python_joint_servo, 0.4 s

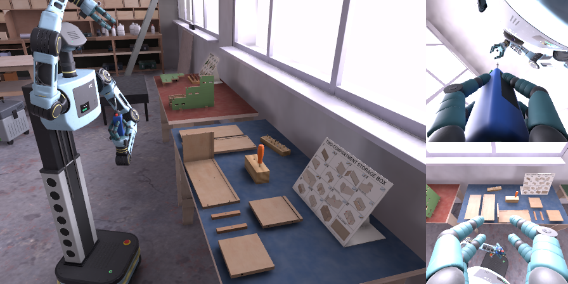R joints 161 9 -70 70 -66 103 -34, 267 53 1616, 68 31 -67, 41 -91 0, 40, tips 18 -28 131, 19 28 131, -19 28 131, -19 -28 131. L joints 26 18 -92 85 29 112 38, 248 31 1151, 2 1 100, -47 -88 1, 16, tips 20 15 128, 19 -17 129, -19 -16 130, -19 16 130. Torso joints 824. Base. Camera 956 -1347 1735, -14 89 -43, 99 16 -1
right.servo_j([2.811, 0.155, -1.223, 1.229, -1.145, 1.789, -0.586])
right.gripper.move(0.040)
right.move_thumb(0.018, -0.028, 0.131)
right.move_index(0.019, 0.028, 0.131)
right.move_middle(-0.019, 0.028, 0.131)
right.move_ring(-0.019, -0.028, 0.131)
left.servo_j([0.451, 0.322, -1.602, 1.475, 0.499, 1.961, 0.656])
left.gripper.move(0.016)
left.move_thumb(0.020, 0.015, 0.128)
left.move_index(0.019, -0.017, 0.129)
left.move_middle(-0.019, -0.016, 0.130)
left.move_ring(-0.019, 0.016, 0.130)
torso.move(0.824)
base.move(0.000, 0.000, 0.000)

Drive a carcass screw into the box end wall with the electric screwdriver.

right.servo_j([2.801, 0.168, -1.220, 1.268, -1.145, 1.780, -0.566])
left.servo_j([0.445, 0.313, -1.604, 1.450, 0.496, 1.976, 0.661])
left.gripper.move(0.001)
left.move_thumb(0.016, -0.021, 0.104)
left.move_index(0.023, 0.034, 0.074)
left.move_middle(-0.015, 0.034, 0.074)
left.move_ring(-0.015, -0.034, 0.072)
torso.move(0.782)
